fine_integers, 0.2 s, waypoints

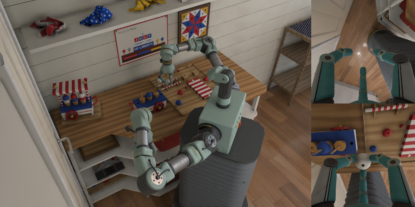R 459 -289 206, -1 0 -100, -94 -35 1, 35, tips 0 -26 146, 22 13 145, -21 13 145. L 304 336 278, 0 0 -100, 42 -91 0, 60, tips 0 38 147, 33 -18 146, -33 -19 147. Base. Camera -163 1065 1395, 35 -64 -68, -90 -44 -4
45942,-28861,20565,25740,-17834,-155,3482,0,-2604,14551,2199,1271,14535,-2136,1257,14539,30408,33645,27825,30648,6828,26,5964,0,3802,14675,3285,-1842,14620,-3264,-1902,14665,0,0,0

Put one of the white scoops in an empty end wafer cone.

50876,-24719,21339,25232,-18573,-6,2098,0,-1501,14114,764,452,13904,-717,455,13906,30362,33597,27846,30713,6671,-15,5978,0,3826,14602,3333,-1907,14696,-3262,-1897,14697,-15,-11,-8
